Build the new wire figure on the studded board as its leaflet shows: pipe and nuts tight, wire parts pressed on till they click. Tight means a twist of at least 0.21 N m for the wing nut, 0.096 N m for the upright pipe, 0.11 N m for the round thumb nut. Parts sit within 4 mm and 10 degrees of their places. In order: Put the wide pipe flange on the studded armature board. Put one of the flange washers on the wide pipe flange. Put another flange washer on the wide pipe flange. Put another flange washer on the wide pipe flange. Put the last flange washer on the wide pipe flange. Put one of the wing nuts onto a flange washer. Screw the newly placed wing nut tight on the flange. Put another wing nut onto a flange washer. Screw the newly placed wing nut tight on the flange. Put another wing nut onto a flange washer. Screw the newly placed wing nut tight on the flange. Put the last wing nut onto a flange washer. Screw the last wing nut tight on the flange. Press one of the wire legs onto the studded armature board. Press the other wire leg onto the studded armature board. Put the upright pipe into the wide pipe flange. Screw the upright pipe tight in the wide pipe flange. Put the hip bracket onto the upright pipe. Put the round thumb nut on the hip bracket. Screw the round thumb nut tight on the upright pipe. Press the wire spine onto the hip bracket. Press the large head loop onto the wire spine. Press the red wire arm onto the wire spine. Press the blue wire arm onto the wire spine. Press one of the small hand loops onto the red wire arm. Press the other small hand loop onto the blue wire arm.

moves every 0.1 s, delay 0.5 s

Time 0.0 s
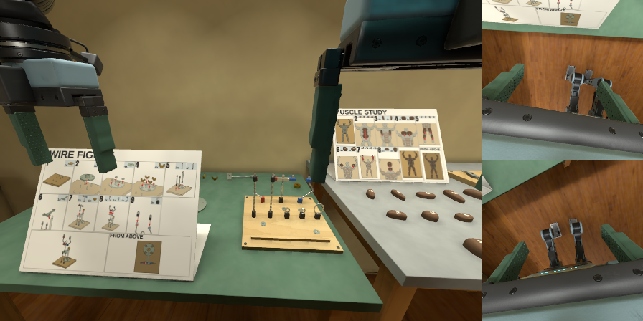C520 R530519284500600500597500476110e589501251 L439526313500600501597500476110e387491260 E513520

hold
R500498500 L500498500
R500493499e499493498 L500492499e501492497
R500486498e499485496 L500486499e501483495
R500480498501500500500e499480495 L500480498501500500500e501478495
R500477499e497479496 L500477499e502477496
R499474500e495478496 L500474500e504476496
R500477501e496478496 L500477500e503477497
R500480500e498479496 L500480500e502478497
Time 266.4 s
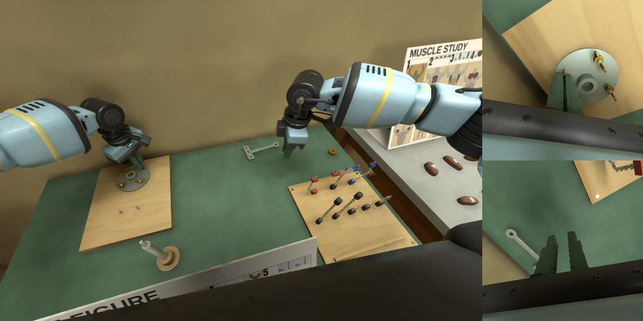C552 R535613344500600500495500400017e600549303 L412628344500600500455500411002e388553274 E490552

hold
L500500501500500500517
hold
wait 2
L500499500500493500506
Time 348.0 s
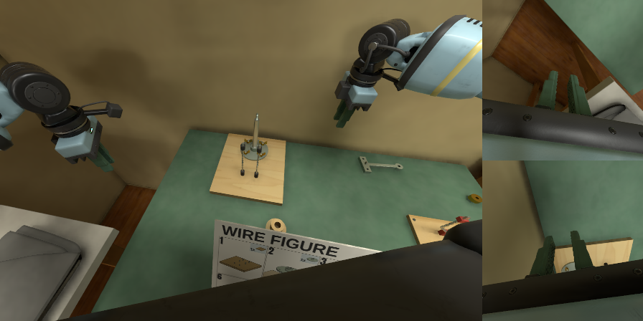C552 R577595357499600500489500401025e617540292 L412598322500600500533500406017e371541257 E490552

R542530494500499500500
R539534495
R535537495
R526538496e501509498
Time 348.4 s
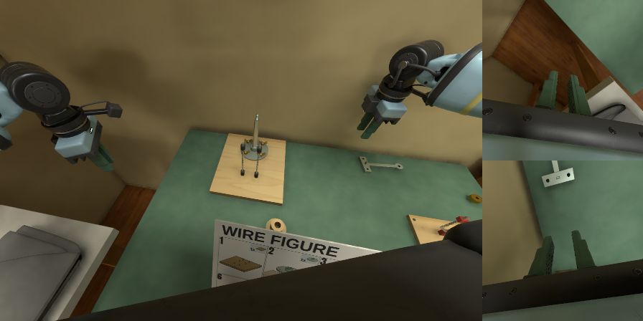C552 R598603354500600500490500401028e626544283 L412598322500600500533500406017e371541257 E490552

R516536497e498507503
R508525499
R503514500
R500507500
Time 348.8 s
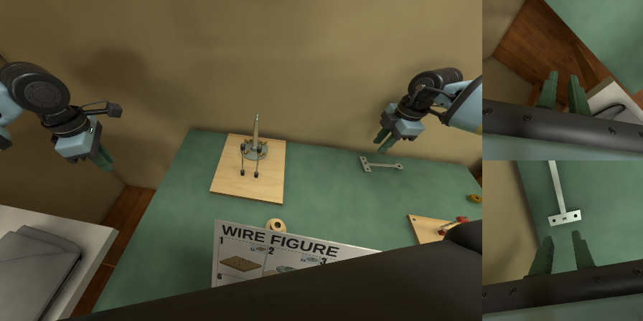C552 R617617351500600500490500400028e630548277 L412598322500600500533500406017e371541257 E490552

hold
hold
R500506498
R500511497
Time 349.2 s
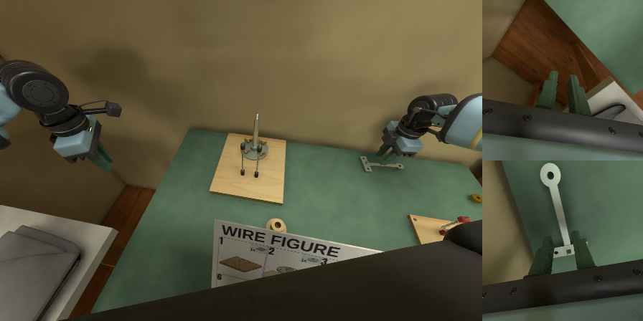C552 R625631350500600500490500400028e630551277 L412598322500600500533500406017e371540257 E490552

R500513498
R500512500
R500507500
R500502500
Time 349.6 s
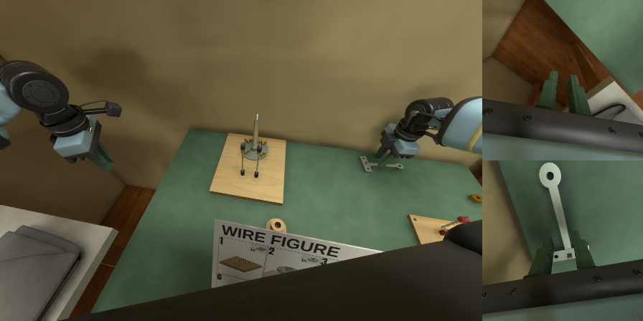C552 R625633350500600500490500400028e630552278 L412598322500600500533500406017e371540257 E490552

hold
hold
R500500500500500500472
hold
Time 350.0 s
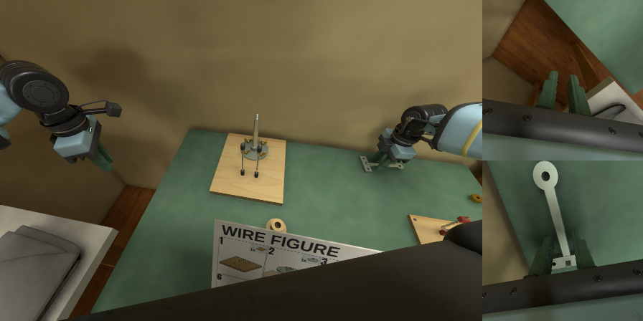C552 R625638349500600500490500400028e629554278 L412598322500600500533500406017e371540257 E490552

hold
hold
hold
hold
R500498500
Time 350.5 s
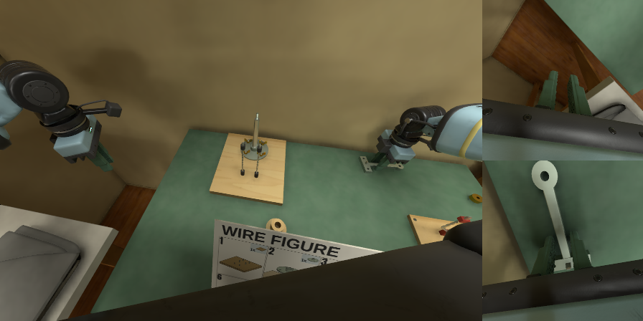C552 R625638349500600500490500400016e629554278 L412598322500600500533500406017e371540257 E490552

R500496500
R498487500500499500500
R496475500500497500500
R490465500500492500500
R480458500500487500500
R471457501500484500500
R465461501499483500500
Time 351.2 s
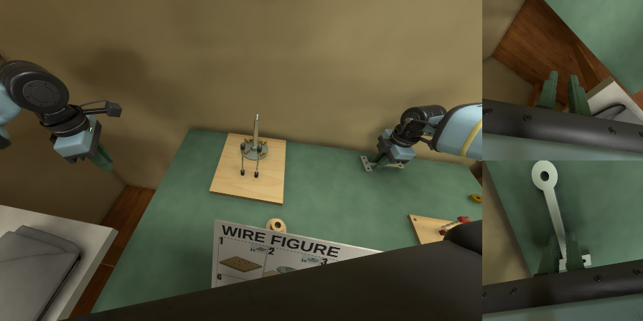C552 R625637349500600500491500400011e630553278 L412598322500600500533500406017e371540257 E490552

R461466501499483500500
R458469501500483500500
R456471500500483500500e491489512
R454474500499483501500e488488515
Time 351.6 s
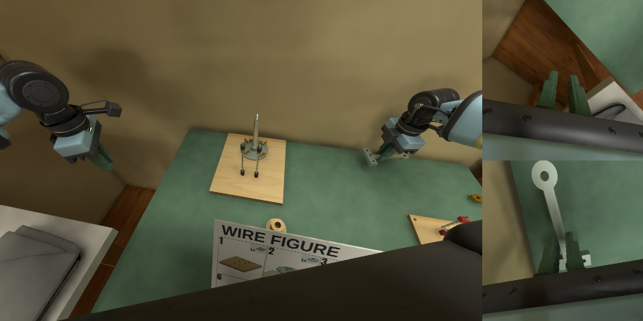C552 R620623349500600500502500400011e631549276 L412598322500600500533500406017e371540257 E490552

R453477501499483501500
R453479501500483500500
R452479501500483500500
R451481501500483500500
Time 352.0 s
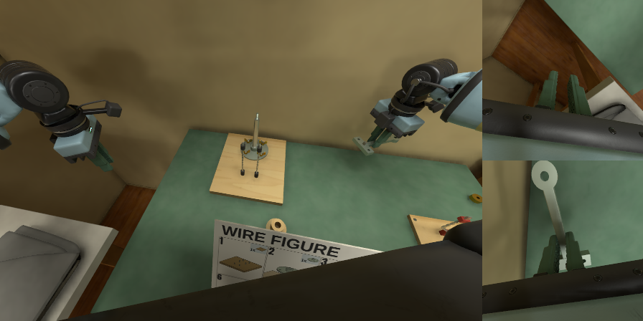C552 R603608350501600500528500404011e630545278 L412598322500600500533500406017e371540257 E490552

R450483501500483500500
R449484501500483500500e473491521
R450486500500483501500e472491520
R450487501500484501500e468490520
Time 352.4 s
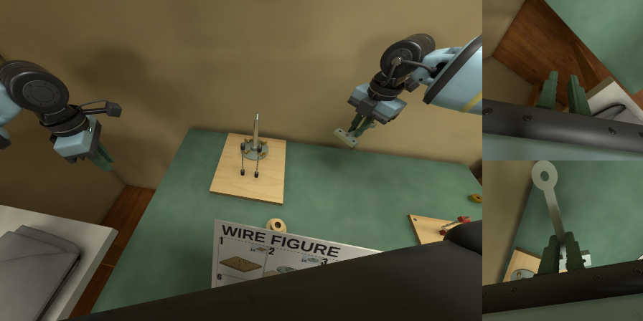C552 R583597350500600500553500415011e624540285 L412598322500600500533500406017e371540257 E490552

R449489501500483500500
R447491501500483500500
R448495500500483500500
R448495501501483501500
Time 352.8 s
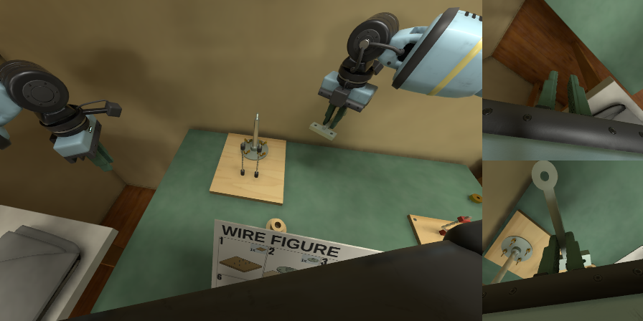C552 R560589351501600500573499432011e613537295 L412598322500600500533500406017e371540257 E490552

R450500501500484501500
R453506501500487500500
R463511500501490500500
R479514500501494500500
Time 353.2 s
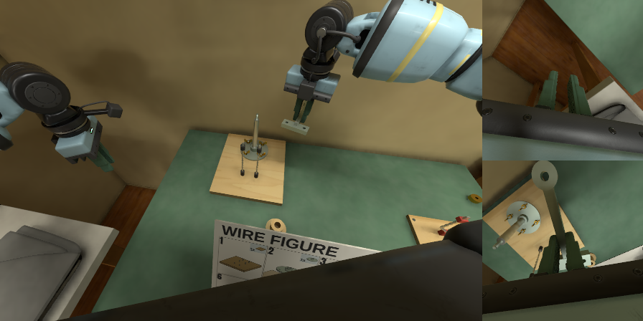C552 R538585351500600499588499453011e597535304 L412599322500600500533500406017e371541257 E490552

R492511500
R498504500500499501500
hold
hold
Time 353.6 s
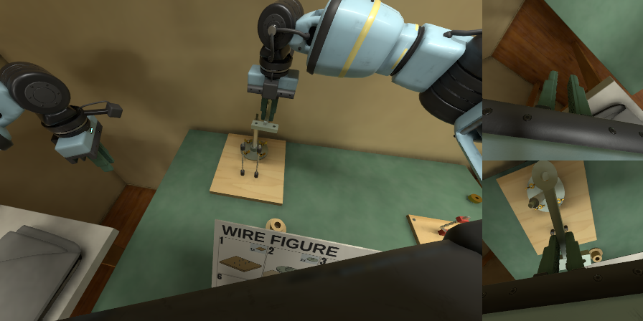C552 R515585352500600499597500475011e579535310 L412598322500600500533500406017e371541257 E490552

hold
R500500498
R500501495
R499501494
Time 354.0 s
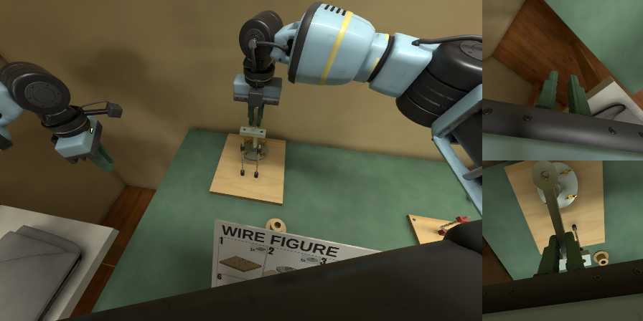C552 R509590352500600500598500481011e574537311 L412598322500600500533500406017e371541257 E490552

R499500494
R499500495
R499500495
R499501495500501500500
R499501495
